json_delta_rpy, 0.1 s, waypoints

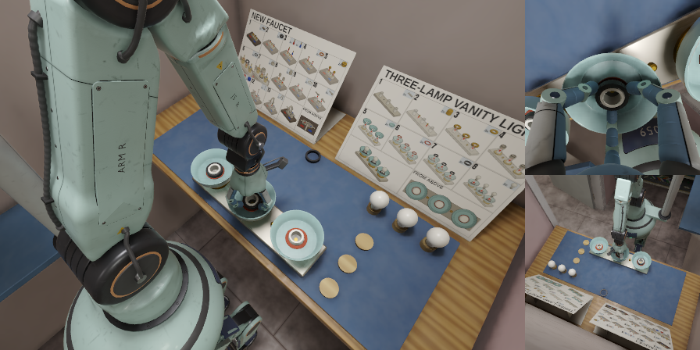R 270 16 95, 0 0 -100, -81 -59 0, 47, tips 0 -32 146, 27 16 146, -28 15 146. Base. Camera 41 -279 743, 39 42 -82, 69 -72 -4

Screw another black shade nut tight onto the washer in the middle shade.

{"arm": {"position": {"x": 0.1, "y": 0.4, "z": -0.1}, "rotation": {"roll": 0.0, "pitch": 0.0, "yaw": 42.5}, "grip": 0.38, "thumb": {"thumb_x": 0.0, "thumb_y": -3.0, "thumb_z": 0.0}, "index": {"index_x": 3.2, "index_y": 1.6, "index_z": 0.0}, "middle": {"middle_x": -2.3, "middle_y": 1.6, "middle_z": 0.0}}}
